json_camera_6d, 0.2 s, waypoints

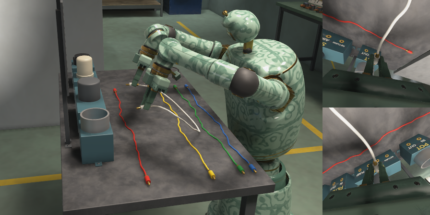R -108 -99 1605, -42 89 17, 6 22 -97, 14. L -56 -9 1406, -40 88 24, 42 41 -81, 14. Base. Camera 754, 3 -91 -41
{"right": {"position": [-0.108, -0.099, 1.605], "rotation": [0.907, 0.395, 0.146, 0.061, 0.219, -0.974], "gripper": 0.014}, "left": {"position": [-0.056, -0.009, 1.406], "rotation": [0.814, 0.223, 0.537, 0.421, 0.410, -0.809], "gripper": 0.014}, "base": [0.000, 0.000, 0.000]}

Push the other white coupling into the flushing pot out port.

{"right": {"position": [-0.125, -0.051, 1.589], "rotation": [0.905, 0.373, 0.205, 0.136, 0.202, -0.970], "gripper": 0.001}, "left": {"position": [-0.082, 0.023, 1.428], "rotation": [0.841, 0.255, 0.478, 0.345, 0.428, -0.835], "gripper": 0.000}, "base": [0.000, 0.000, 0.000]}
